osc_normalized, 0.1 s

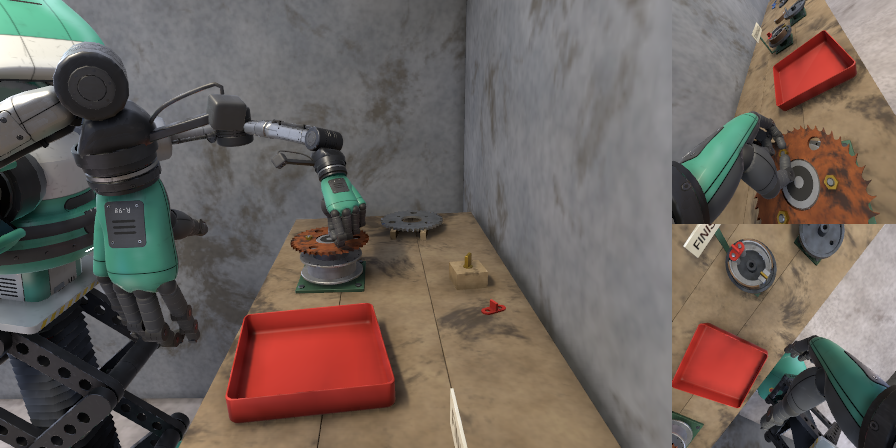R 451 -336 1045, 1 75 -67, -1 -67 -75, 96, tips 15 -12 123, 21 106 124, 4 106 125, -13 107 122, -28 104 102. L 567 93 909, 0 0 -100, -37 93 1, 2, tips 18 -34 106, 19 -58 108, 6 -43 69, -10 -41 61, -21 -40 56. Base. Camera 654 -775 1249, -10 94 -32, 99 8 -7

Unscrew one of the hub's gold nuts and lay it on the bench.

[0.000, 0.000, 0.000, 0.000, 0.000, 0.000, -1.00, 0.000, 0.000, 0.000, 0.000, 0.000, 0.000, 0.000, 0.000, 0.000, 0.000, 0.000, 0.000, 0.000, 0.000, 0.000, 0.000, 0.000, 0.000, 0.006, 0.000, 0.249, 1.00, 0.000, 0.000, 0.000, 0.000, -0.001, 0.007, 0.000, 0.000, -0.007, 0.000, 0.000, -0.007, -0.005, -0.004, -0.009, 0.000, 0.000, 0.000]
